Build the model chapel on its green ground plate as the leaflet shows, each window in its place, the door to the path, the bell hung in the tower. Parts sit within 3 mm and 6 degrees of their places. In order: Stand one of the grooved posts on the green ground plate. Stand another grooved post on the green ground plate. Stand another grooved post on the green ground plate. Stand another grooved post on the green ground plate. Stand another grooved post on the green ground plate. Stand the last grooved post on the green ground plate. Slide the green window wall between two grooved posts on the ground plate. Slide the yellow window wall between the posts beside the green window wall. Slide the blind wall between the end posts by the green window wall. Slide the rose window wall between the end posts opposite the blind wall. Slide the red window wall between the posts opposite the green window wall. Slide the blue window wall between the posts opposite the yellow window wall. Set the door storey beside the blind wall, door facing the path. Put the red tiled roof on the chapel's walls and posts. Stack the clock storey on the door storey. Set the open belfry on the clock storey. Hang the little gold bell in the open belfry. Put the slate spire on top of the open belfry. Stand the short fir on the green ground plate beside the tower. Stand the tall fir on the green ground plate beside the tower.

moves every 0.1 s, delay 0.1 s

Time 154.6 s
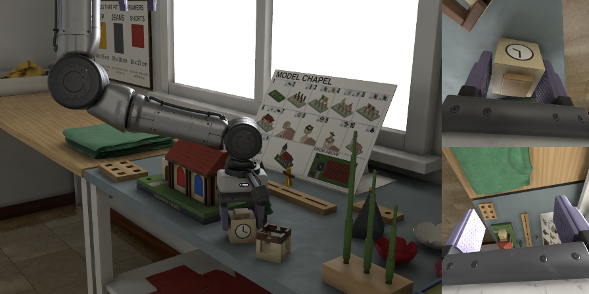C514 R432504709500600500579500561094e508472682 L512607503501600500401501489050e434535504

L500500500500500500460
L500500500500500500490
L500500500500500500490
L500500500500500500490
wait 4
L500490500
L500479500
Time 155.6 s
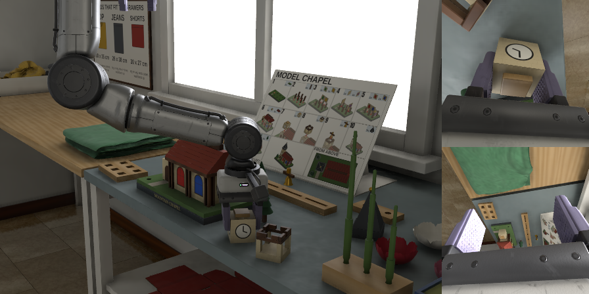C514 R432504709500600500579500561094e508472682 L512606503500600500401500489049e434535504

L500465501
L498455503
L496448507500498501500
L494447511500496501500
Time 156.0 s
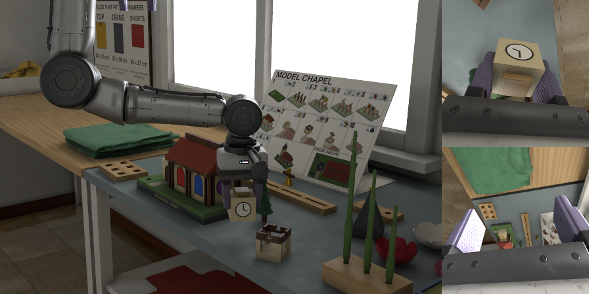C514 R432504708500600500579500561094e508472682 L512590504501600500401501489049e430534502

L491448518500495500500
L488451525500493500500
L484456531500492501500
L482462536500492501500
